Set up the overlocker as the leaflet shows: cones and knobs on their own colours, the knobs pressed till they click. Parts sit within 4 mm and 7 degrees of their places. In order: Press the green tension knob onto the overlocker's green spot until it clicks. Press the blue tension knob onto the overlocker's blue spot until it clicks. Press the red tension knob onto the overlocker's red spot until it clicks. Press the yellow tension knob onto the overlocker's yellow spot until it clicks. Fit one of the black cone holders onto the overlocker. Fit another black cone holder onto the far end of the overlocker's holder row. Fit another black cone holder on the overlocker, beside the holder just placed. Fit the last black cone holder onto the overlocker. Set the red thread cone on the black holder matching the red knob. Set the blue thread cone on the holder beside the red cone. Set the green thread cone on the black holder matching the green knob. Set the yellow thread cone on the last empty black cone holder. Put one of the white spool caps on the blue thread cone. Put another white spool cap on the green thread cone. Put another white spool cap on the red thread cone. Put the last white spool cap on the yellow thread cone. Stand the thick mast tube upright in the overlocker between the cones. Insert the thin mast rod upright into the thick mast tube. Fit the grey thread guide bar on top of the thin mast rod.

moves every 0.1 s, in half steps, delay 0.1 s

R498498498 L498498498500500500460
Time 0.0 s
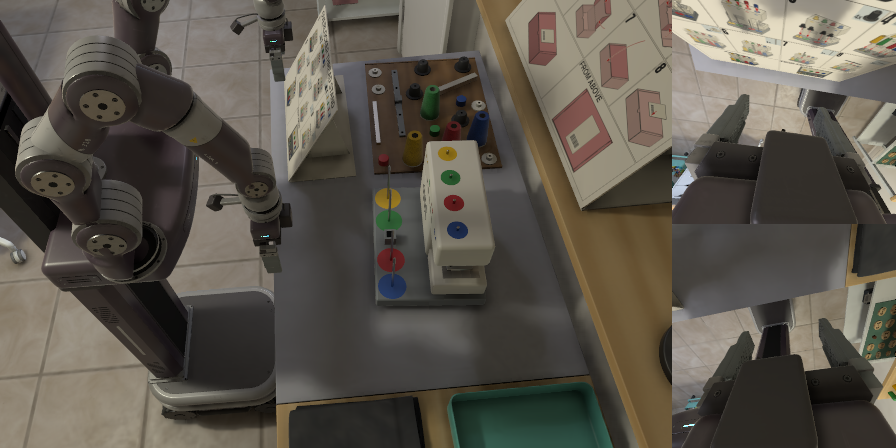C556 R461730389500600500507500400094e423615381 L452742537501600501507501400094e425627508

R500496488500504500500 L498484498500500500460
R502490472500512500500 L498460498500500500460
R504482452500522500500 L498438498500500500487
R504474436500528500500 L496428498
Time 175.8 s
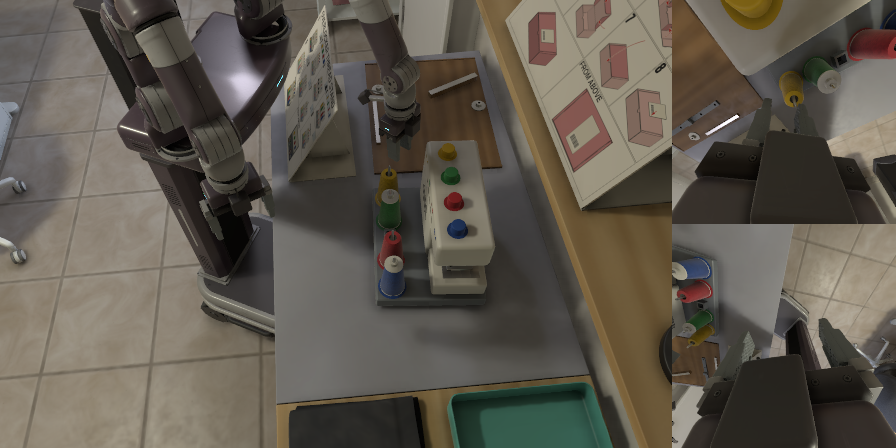C556 R448714393500600500411500454094e419609435 L532752472506600495440500420035e495639501

L572514591497468491500
L572518591496468489500
L572522591496470489500
L572526591498470488500
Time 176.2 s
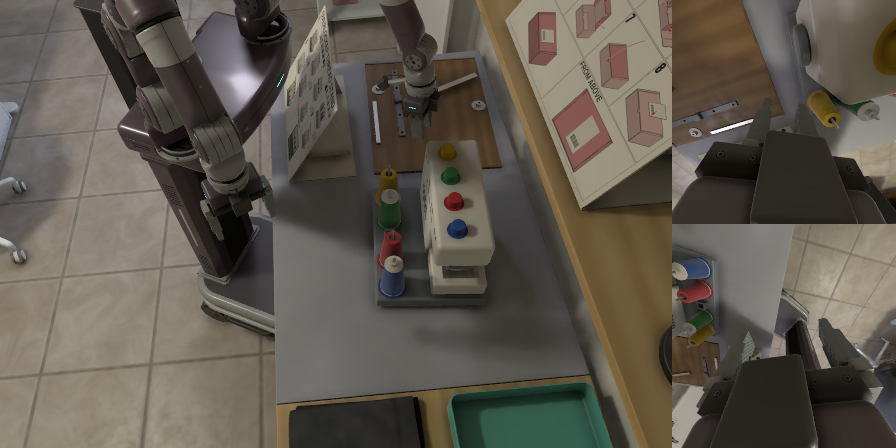C556 R448714393500600500411500454094e419609435 L545754488512599494457499410035e501641509

L574528591498470488500
L573530589498472488500
L571532589500476487500
L570536592500476487500
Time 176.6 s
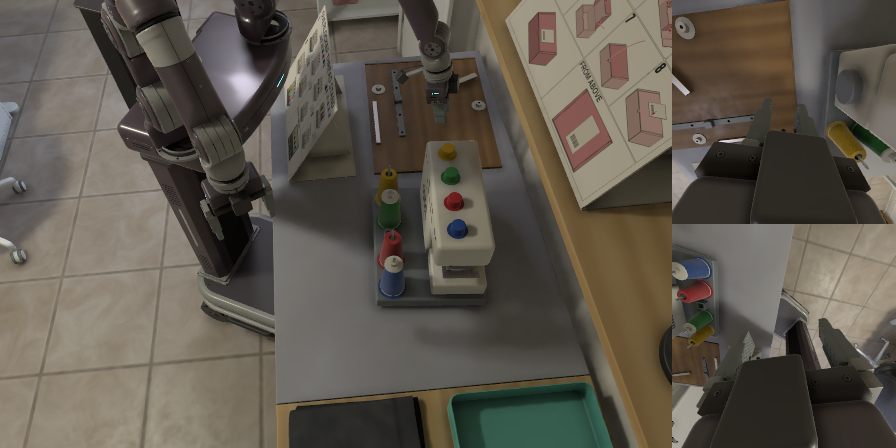C556 R448714393500600500411500454094e419609435 L560760506520598495476499403035e509648519

L568538591500476487500
L567540589500478487500
L568542591500478487500
L563544590500480489500
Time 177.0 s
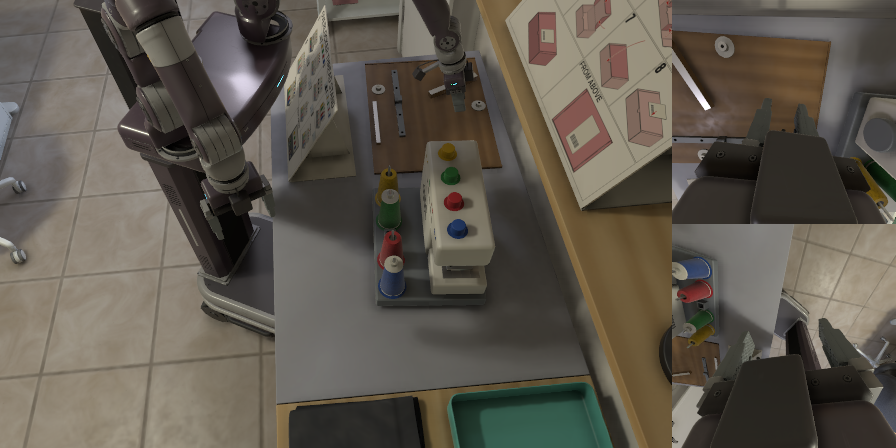C556 R448714393500600500411500454094e419609435 L575769524528596498492500400035e516658529

L561546589502482489500
L560550587502482489500
L557554584501482491500
L550558576501486491500
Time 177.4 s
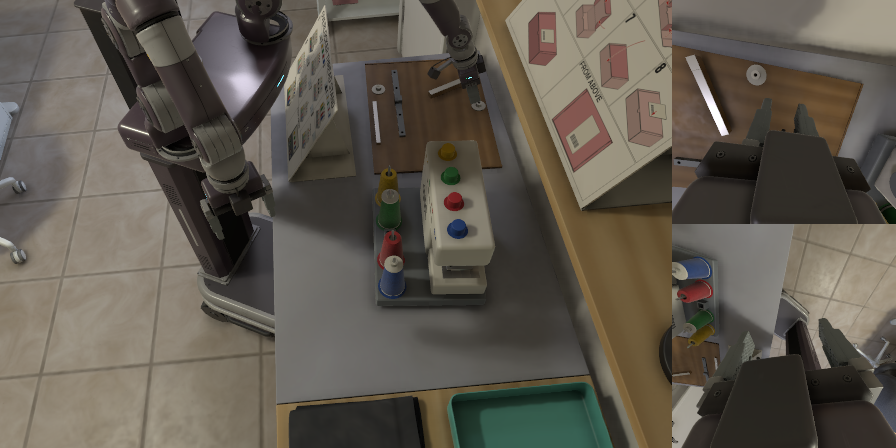C556 R448714393500600500411500454094e419609435 L588779542534594502506500400035e521673538

L539558565502488493500
L525550540
L512538521501496497500
L503520508
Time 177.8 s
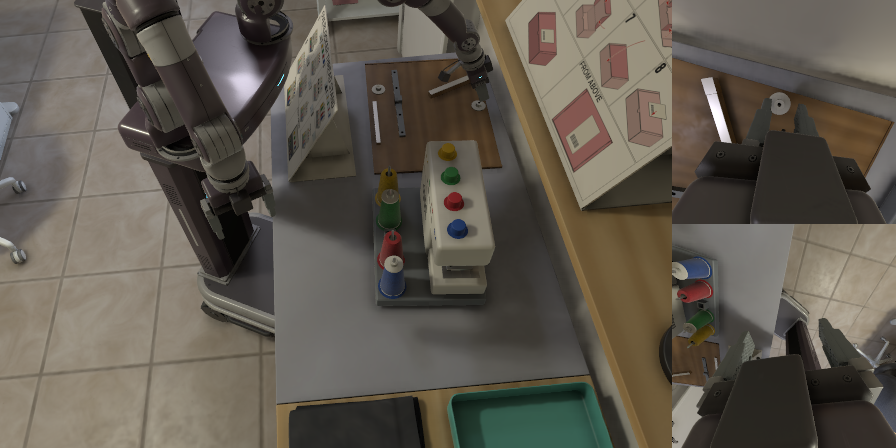C556 R448714393500600500411500454094e419609435 L596790555537593505514500401035e523691545

hold
hold
hold
hold
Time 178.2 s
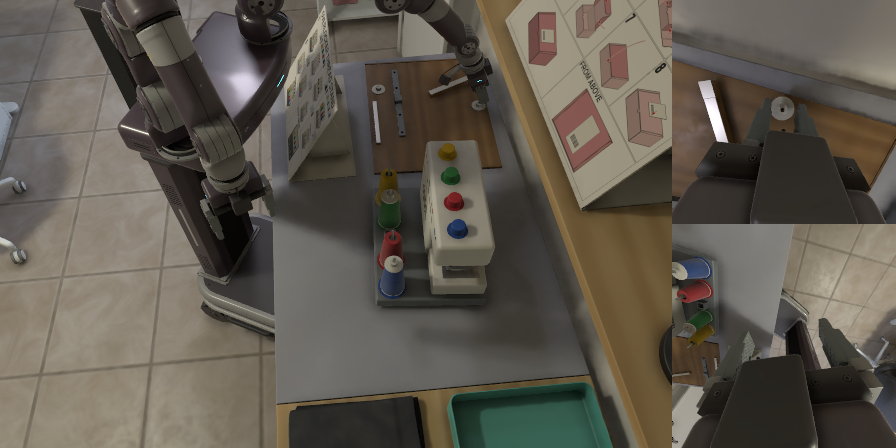C556 R448714393500600500411500454094e419609435 L597793556537593506515500401035e523694545

L499498498
L497498497
hold
hold
hold
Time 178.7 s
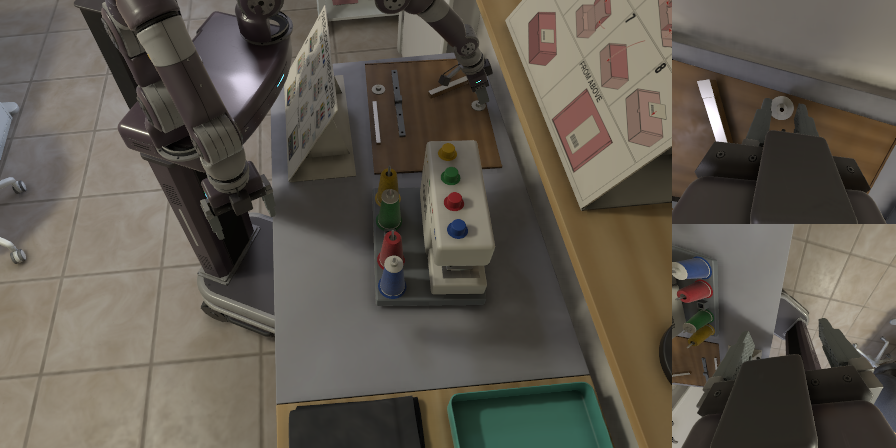C556 R448714393500600500411500454094e419609435 L597793556538593506515500401035e523694545

L498512501
L499526503
L498532501
L500526500
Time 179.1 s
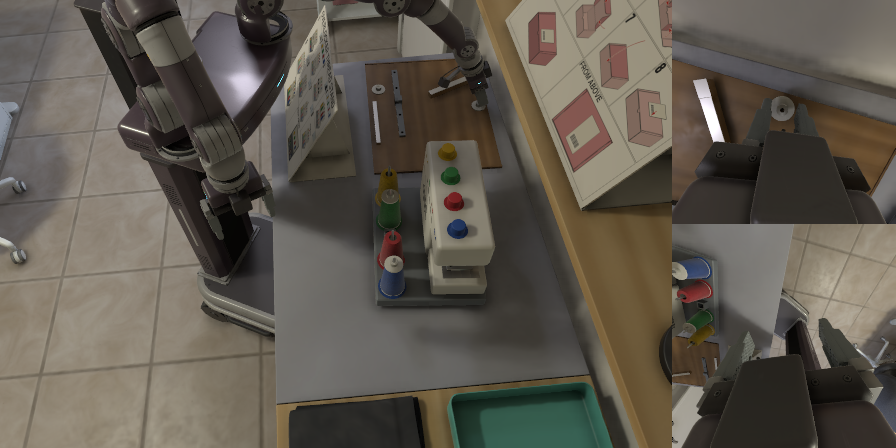C556 R448714393500600500411500454094e419609435 L597796556537593506515500401035e523698545

L500514500
hold
hold
hold
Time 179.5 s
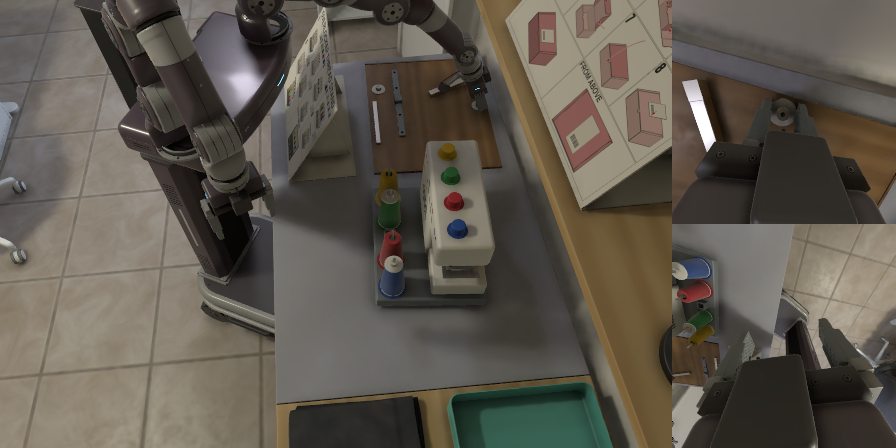C556 R448714393500600500411500454094e419609435 L597800556537593506515500401035e522702545

L497498499499500498477
hold
hold
hold
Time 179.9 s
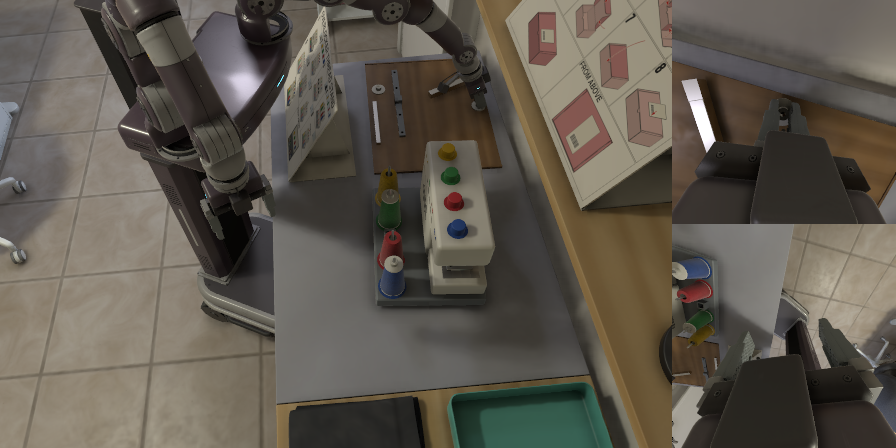C556 R448714393500600500411500454094e419609435 L597800556538592506515500401016e522702545

L496484499500500500494
L493460498
L477436489
L453426474501504502500
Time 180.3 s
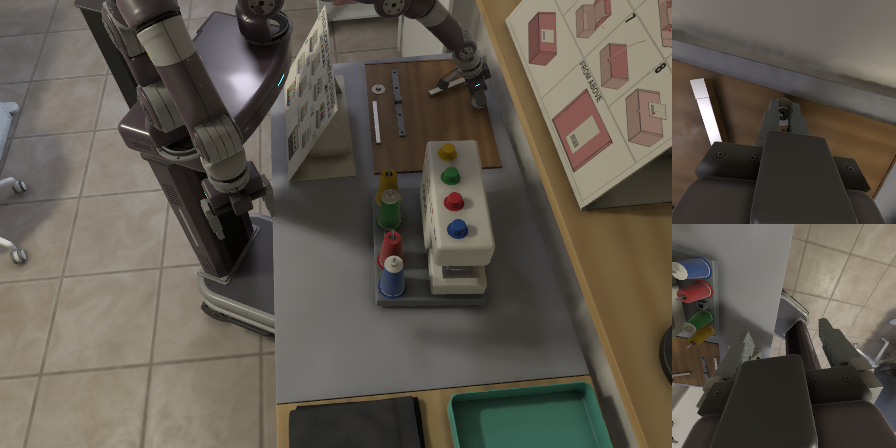C556 R448714393500600500411500454094e419609435 L596795556539592506515500401016e523697545

L430426459501506502500
L419432450501508502500
L414440443499510503500
L414446437499512503500
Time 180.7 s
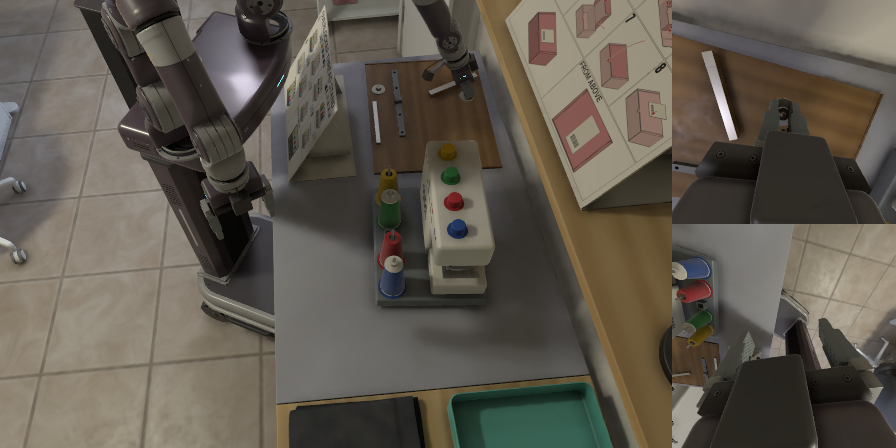C556 R448714393500600500411500454094e419609435 L580779546539592504509500400016e518669540

L417450433501514502500
L418452429501516502500
Re500502500 L420456422501518502500e470434457
L422458417501520502500
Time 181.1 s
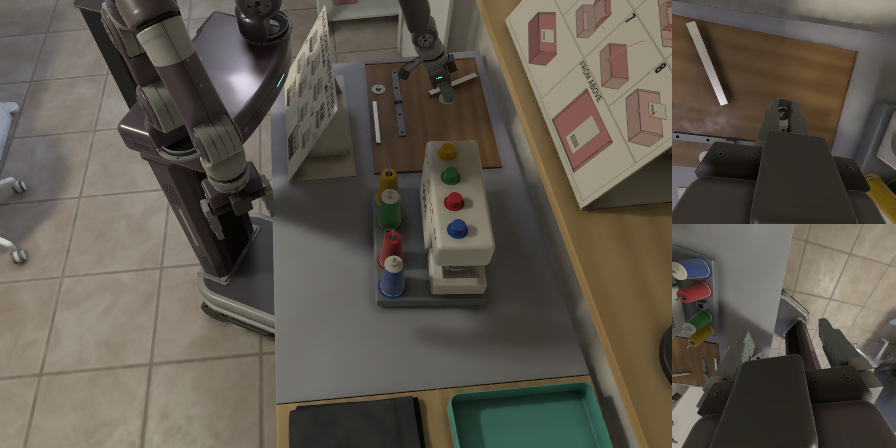C556 R448714393500600500411500454094e419609435 L566771534539592500500501400016e513657535

L425458414499524503500
L427460411498526501500
L430462410498528501500
L432464407498530501500
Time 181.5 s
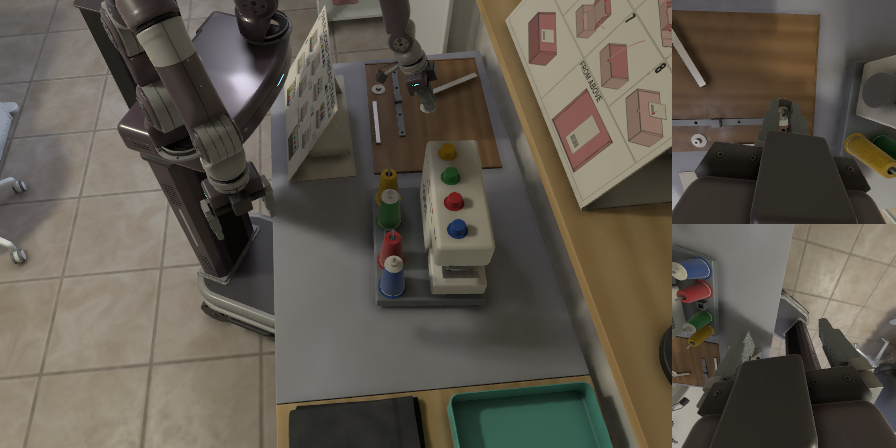C556 R448714393500600500411500454094e419609435 L550762516538592494484501401016e505645525

L435464404499532503500
L439466398499532503500
L445468396498534501500
L447470396498536501500
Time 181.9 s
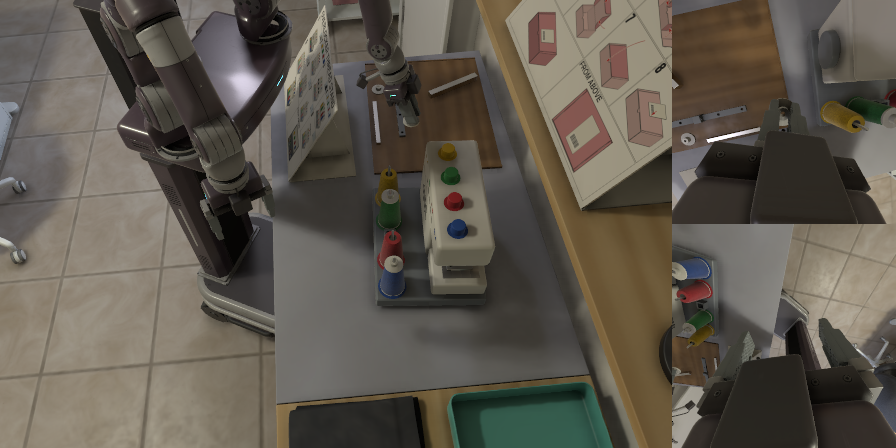C556 R448714393500600500411500454094e419609435 L538755496536592486463501407016e496638515

L450472393500536500500
L453474389500534500500
L459474387498534501500
L462476386499532503500
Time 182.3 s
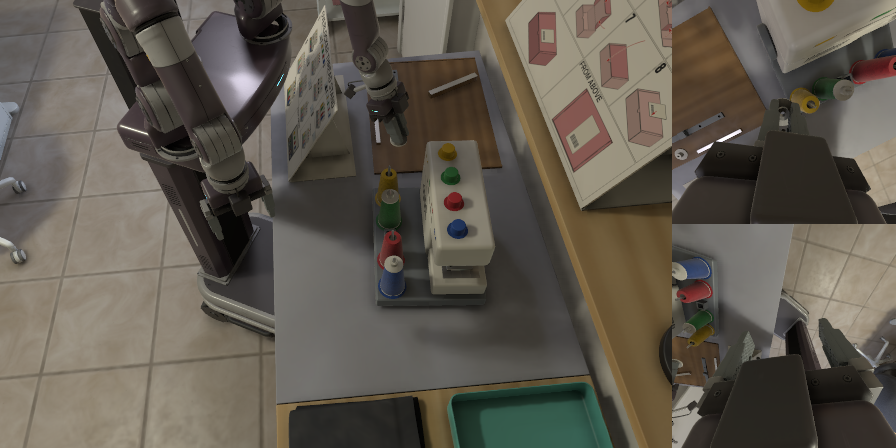C556 R448714393500600500411500454094e419609435 L528750475532592478441501419016e488633505

L467478382499530503500
L471482379498528501500
L477486385497524499500
L482490400498518501500
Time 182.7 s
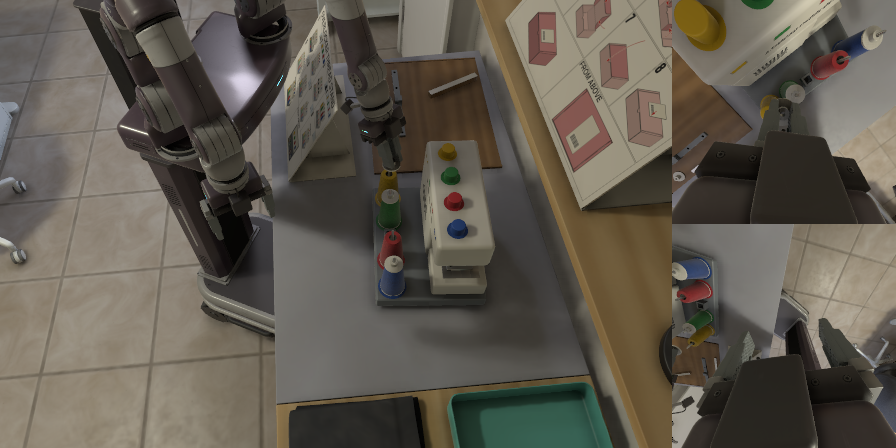C556 R448714393500600500411500454094e419609435 L523746451526592472426500433016e483634496

L487494414500514500500
L492500412500514500500
L499506399497514499500
L503518399497514499500
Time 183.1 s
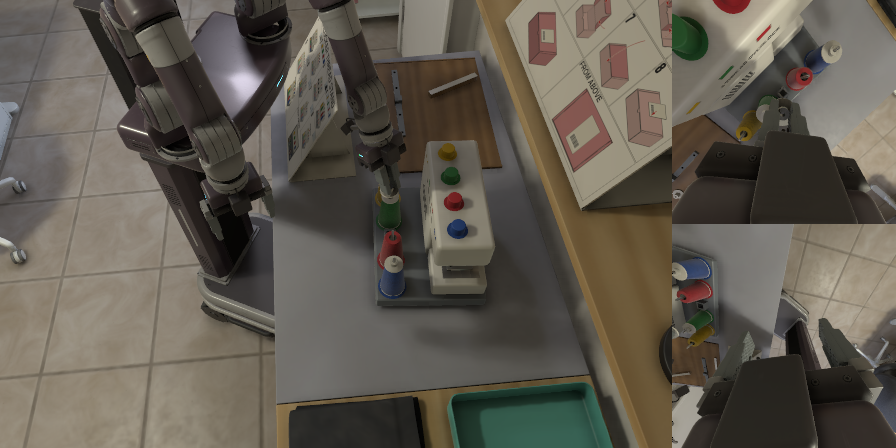C556 R448714393500600500411500454094e419609435 L521746432522593470419501441016e482638487

L507534411498512501500
L507542436
L504542469
L500530494
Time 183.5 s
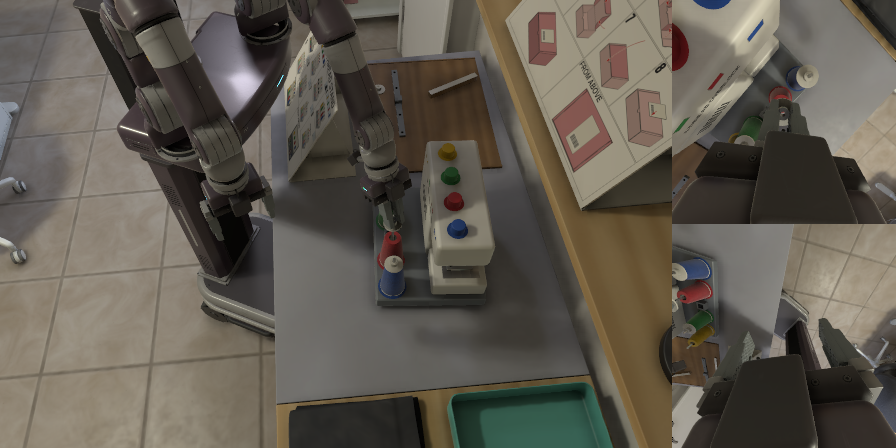C556 R448714392500600500411500454094e419609435 L522753416520593469416500446016e484650477

hold
L499502503
hold
hold
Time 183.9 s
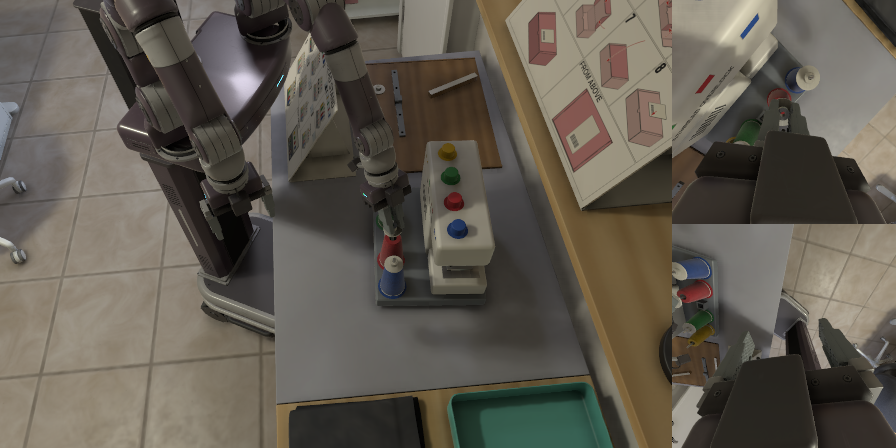C556 R448714393500600500411500454094e419609436 L522756415520592468416500446016e484653475

hold
hold
L499496504
hold
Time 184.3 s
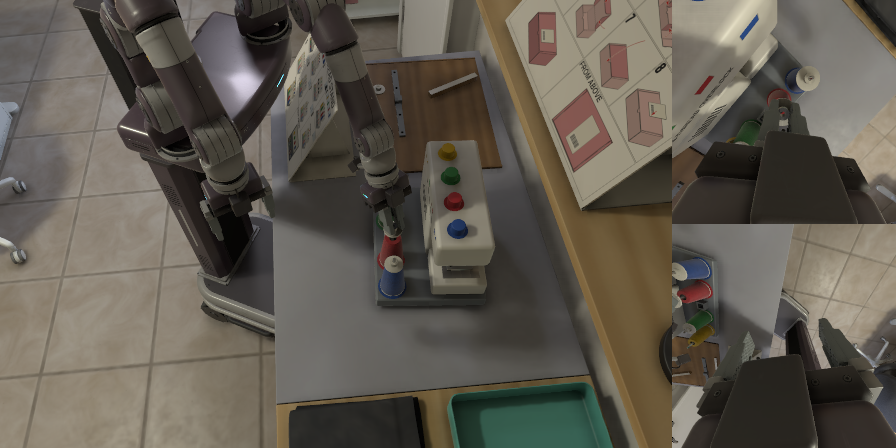C556 R448714393500600500411500454094e419609435 L522756415520593468416500446016e484653475

L499498504
hold
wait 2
L499502504499500498500
L500506506
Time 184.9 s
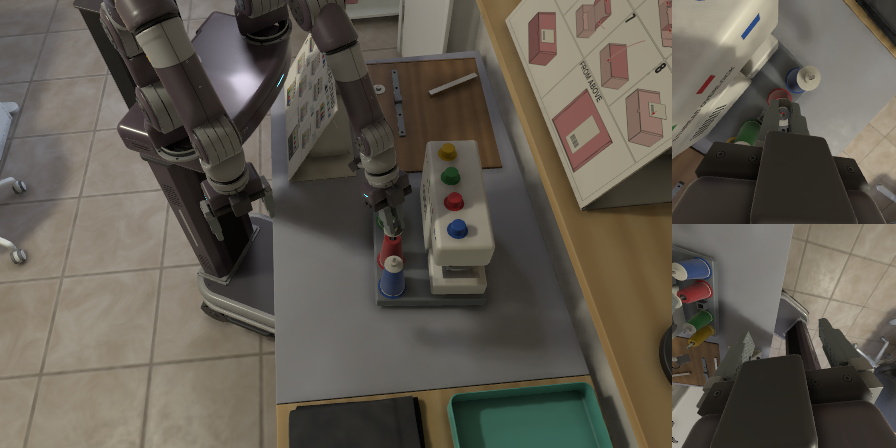C556 R448714393500600500411500454094e419609435 L522756415520593468416500446016e484653475

L499508504
L499510504
L499510503
L499510503
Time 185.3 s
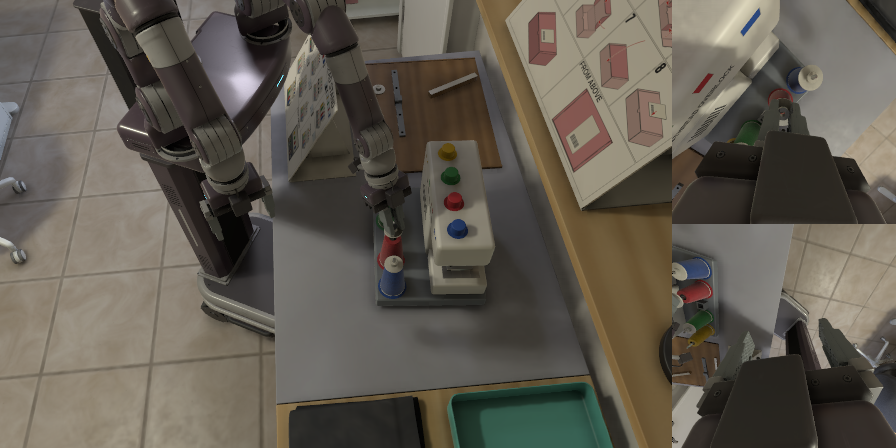C556 R448714393500600500411500454094e419609435 L522758416521592468416500446016e485654475

L499510503
L499510503
L499510503
L499510503
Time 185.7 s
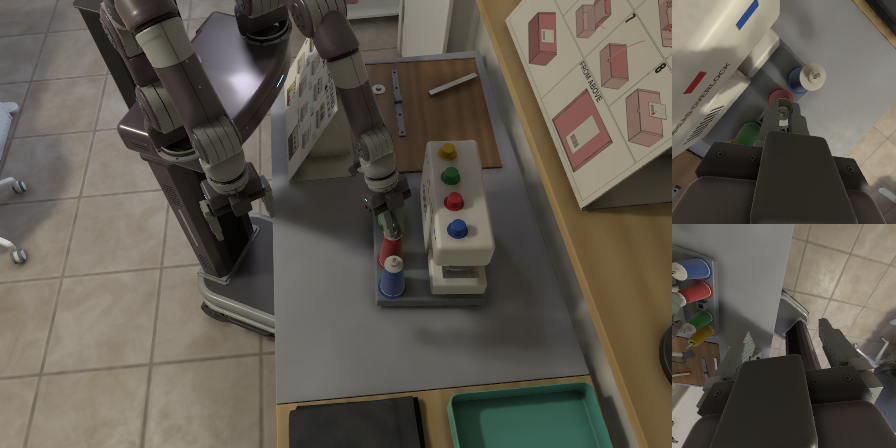C556 R448714393500600500411500454094e419609435 L522761416521592468416500446016e485656475

L499510503
L499508503
L499508504
L499510503
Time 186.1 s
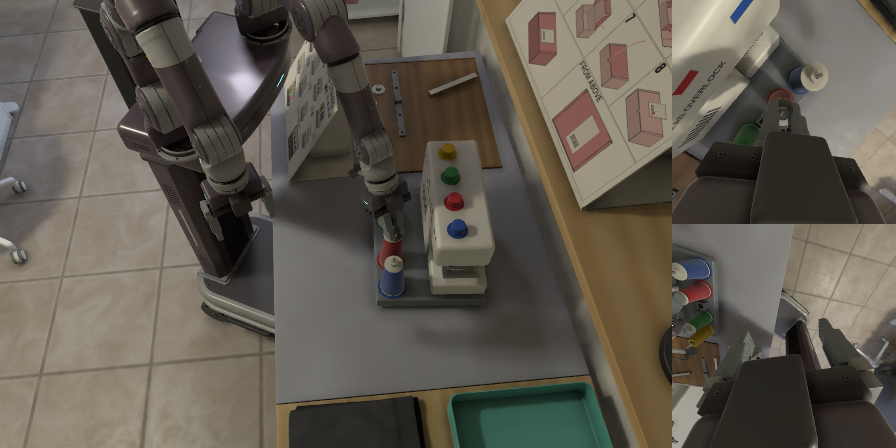C556 R448714393500600500411500454094e419609435 L522763416521592468416500446016e485658474

L499510503
L499508503
L499504503
hold
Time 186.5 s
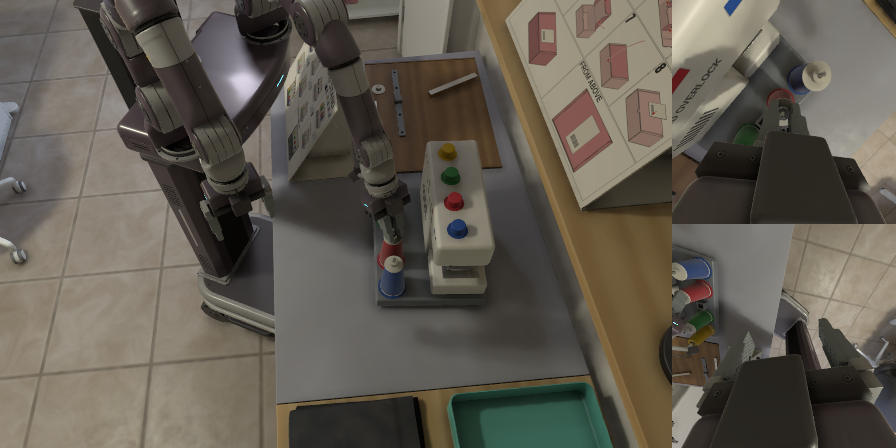C556 R448714393500600500411500454094e419609435 L523766416521592468416500446016e486660473

L499500503
hold
L499500503500500500519
hold
hold
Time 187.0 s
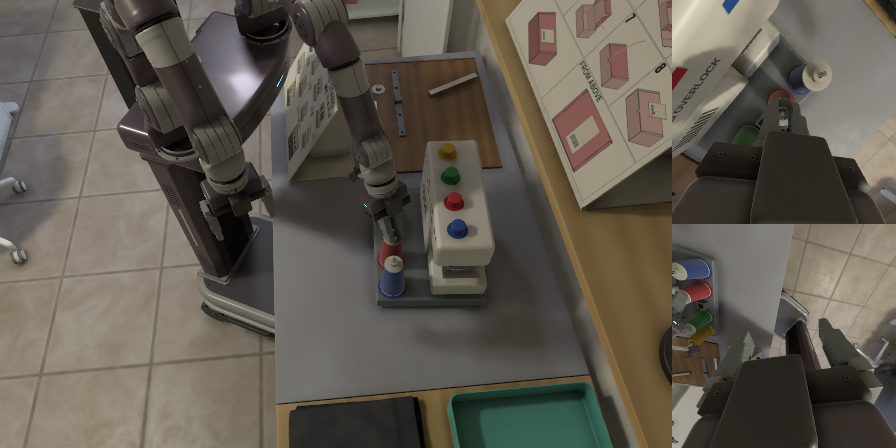C556 R448714393500600500411500454094e419609435 L522766416521592468416500446028e486660473

hold
L498494507
L493480523
L485466543500498500500
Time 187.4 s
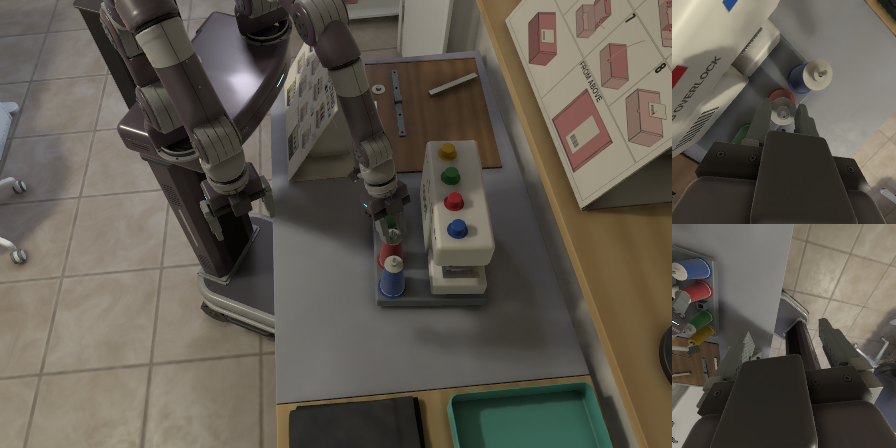C556 R448714393500600500411500454094e419609435 L522765418521592468416500446035e486658474

L481452568501494502500
L481448591503490501500
L489456608503486503500
L495468614504482505500
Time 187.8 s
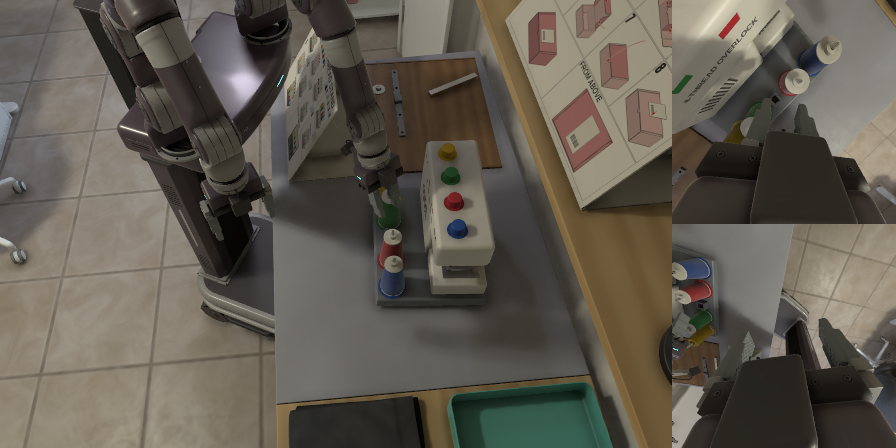C556 R448714393500600500411500454094e419609435 L519756431522593469418500442035e484648481

L502478620506478506500
L507486623506474506500
L509492622506470506500
L509498624507468508500
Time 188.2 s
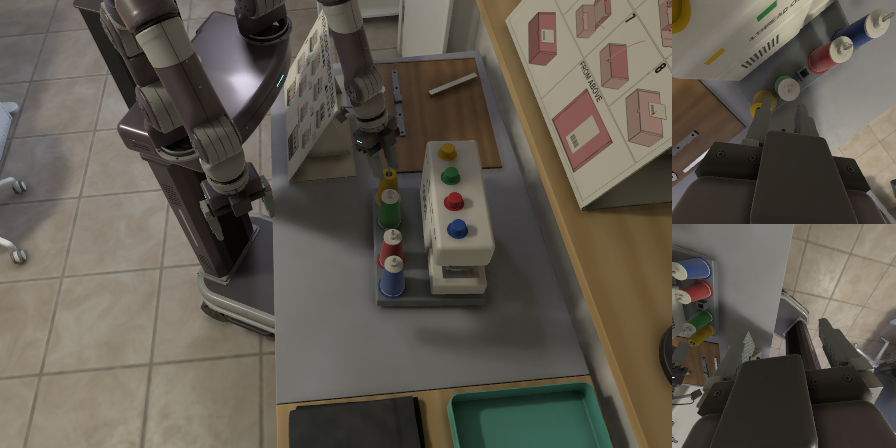C556 R448714393500600500411500454094e419609435 L519752455523594475429499430035e484637493

L510502626507466508500
L510504626505464509500
L510508626505460509500
L511510621505460509500
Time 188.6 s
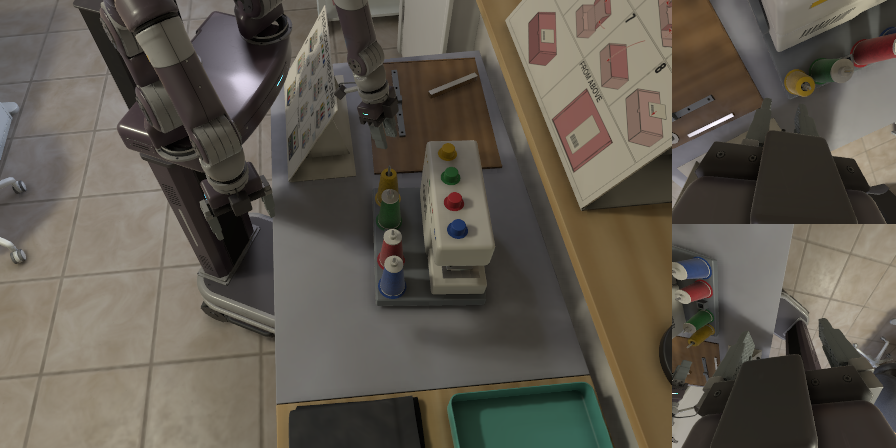C556 R448714393500600500411500454094e419609435 L521753480522596484448498415035e486634504

L509512618505460509500
L507512612505460509500
L506514608503460509500
L505514604503460508500
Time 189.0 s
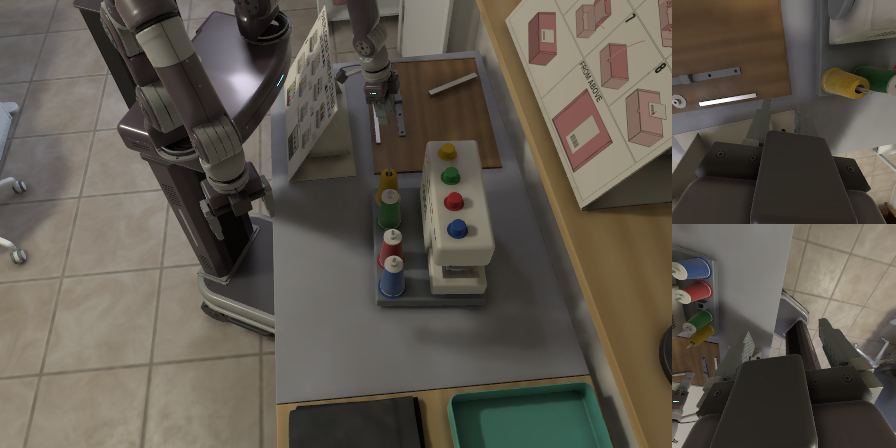C556 R448714393500600500411500454094e419609435 L522756503519598492474498404035e489634515

L504518602501458508500
L503518601501458508500
Re500498500 L501520599501460508500e502522561
Re500496500 L501520599501460508500e492526562
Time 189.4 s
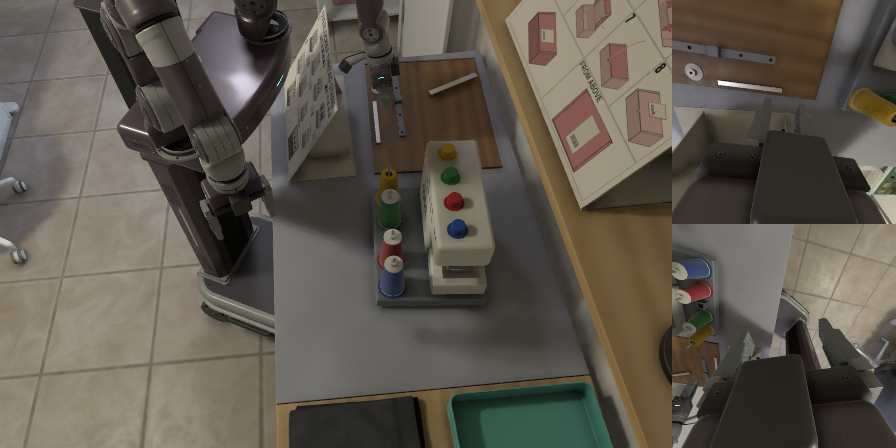C556 R448714393500600500411500454094e419609435 L523761525514599499506498400035e495638528

L500522597500460506500e503528563
Re500498500 L498526596500458506500e513528561
L495532595501460508500
L496536597498460507500
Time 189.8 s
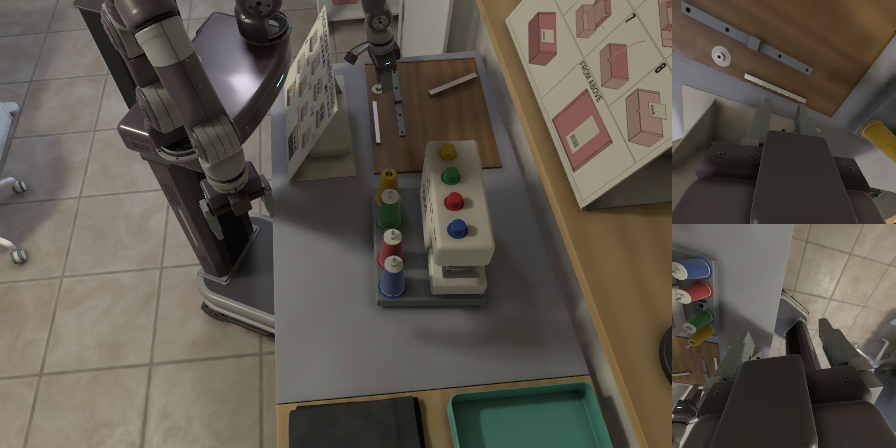C556 R448714393500600500411500454094e419609435 L523766542510600501531498405035e496642538

L494540599498460507500
L493548600500460506500
L492558598500460506500
L494564593499464504500
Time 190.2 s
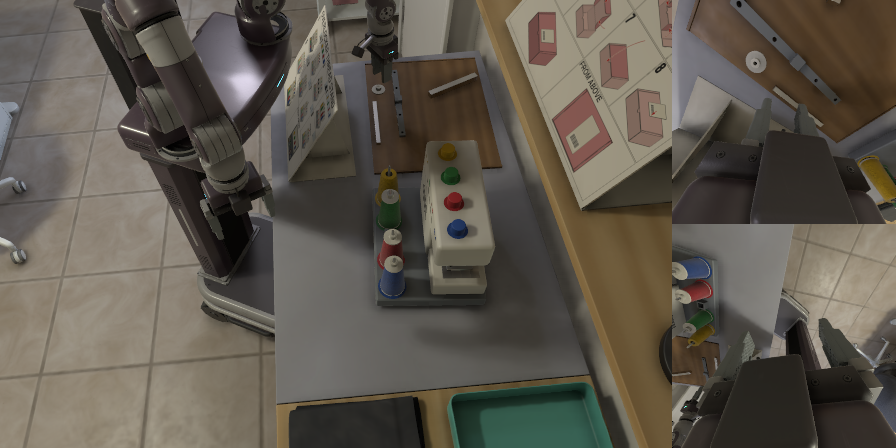C556 R448714393500600500411500454094e419609435 L521777565503600501559499419035e500653556

L493572579499470504500
L493574560499478504500
L495564535501486502500
L499546515
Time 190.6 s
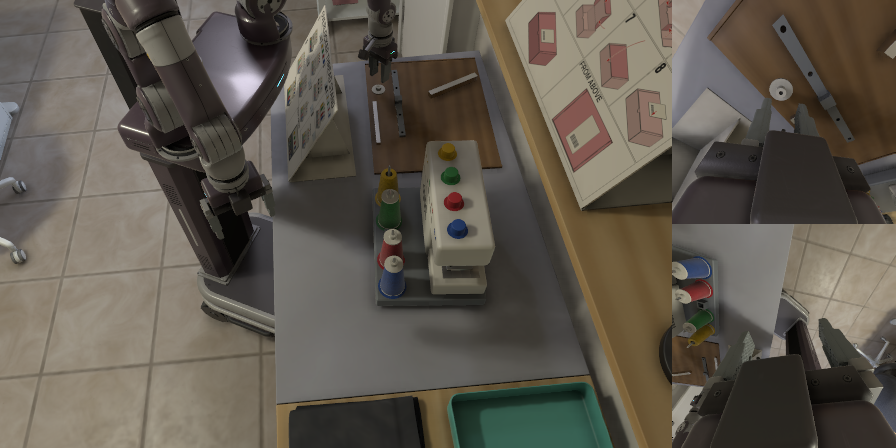C556 R448714393500600500411500454094e419609435 L520791577500600499571499430035e502665565

L499524504
hold
L498498501
hold
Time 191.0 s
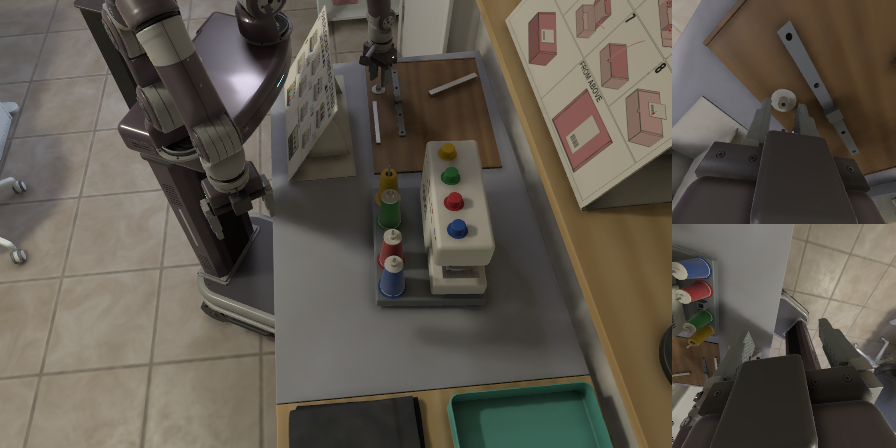C556 R448714393500600500411500454094e419609435 L521795578501600500572500431035e503671567

hold
hold
L499498498
L499498496
hold
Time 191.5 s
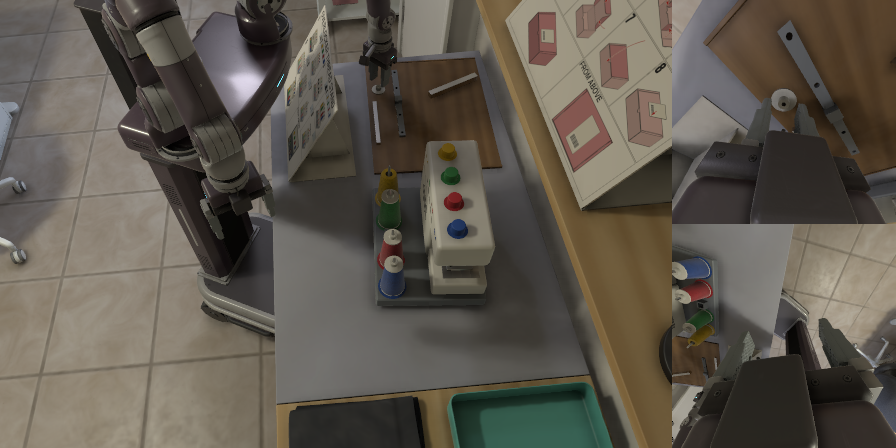C556 R448714393500600500411500454094e419609435 L521795578501600500572500431035e503671567

hold
hold
L498514501
L498528501
L498532501
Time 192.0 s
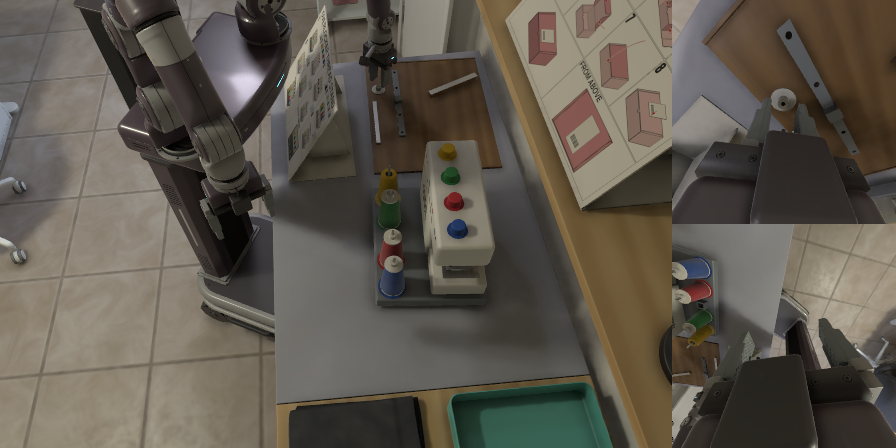C556 R448714393500600500411500454094e419609435 L520797578501600500572500431035e503674568

L498528501
L497516499
hold
hold
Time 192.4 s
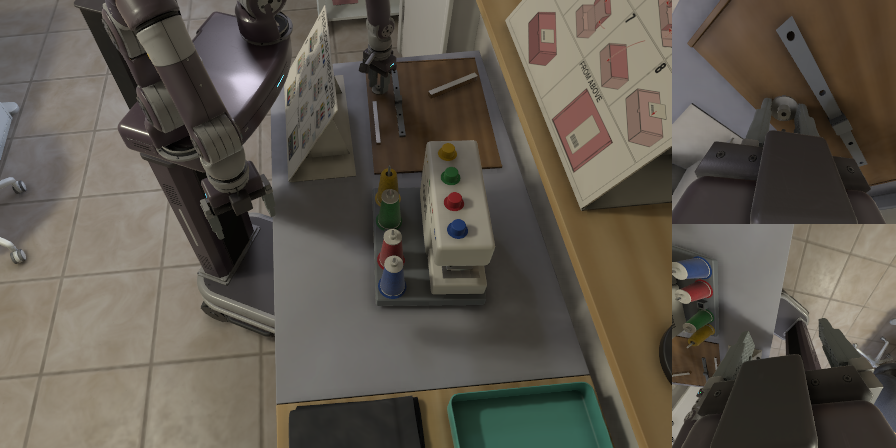C556 R448714393500600500411500454094e419609435 L520802578500600500572500431035e504678568

hold
hold
L500498500500500500476
hold
hold
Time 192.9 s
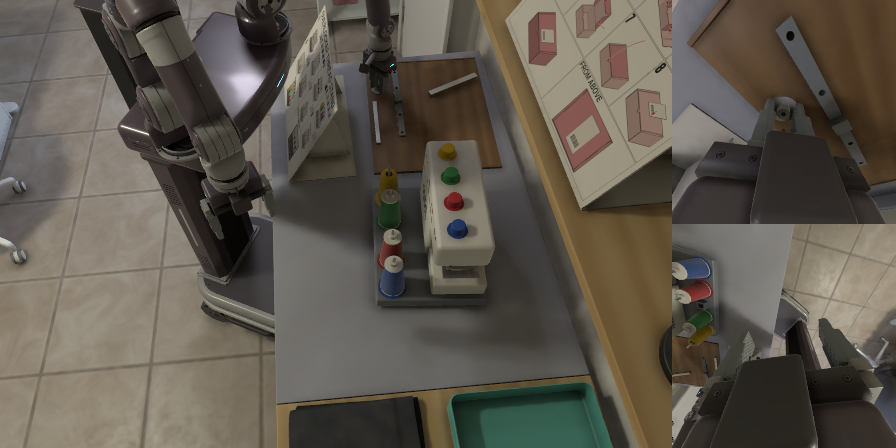C556 R448714393500600500411500454094e419609435 L521802578501600500572500431016e504677568

hold
L499486496
L500464494500502500494
L502444476500510500500
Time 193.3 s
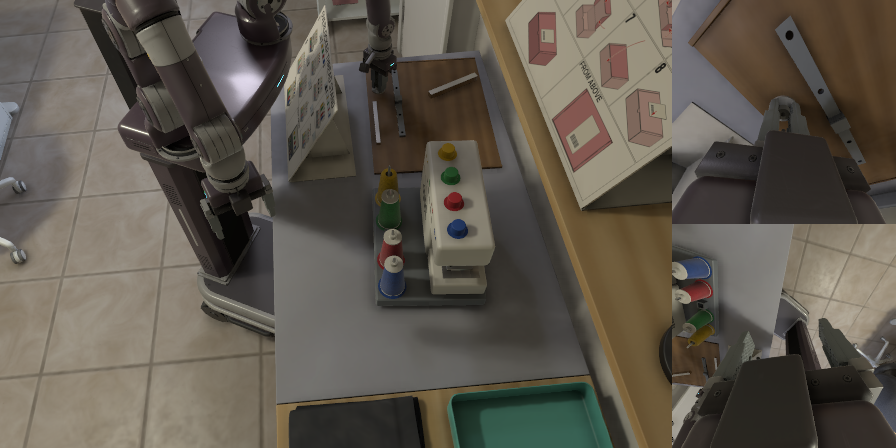C556 R448714393500600500411500454094e419609435 L521800578501600500572500431016e504677568

L508434449500520500500
L512434426500528500500
L515438414500534500500
L513444411498536501500
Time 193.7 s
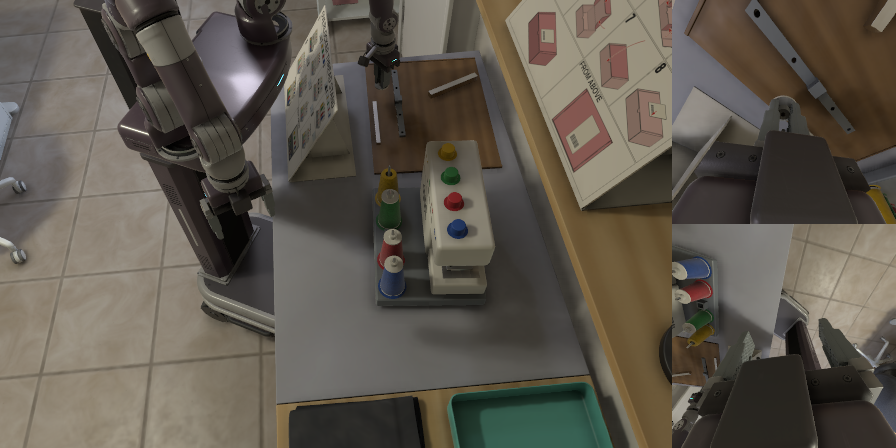C556 R448714393500600500411500454094e419609435 L523786564501600501558500419016e504661556

L511450411498538501500
L510454412498540501500
L508458414498538501500
L508460414498538501500
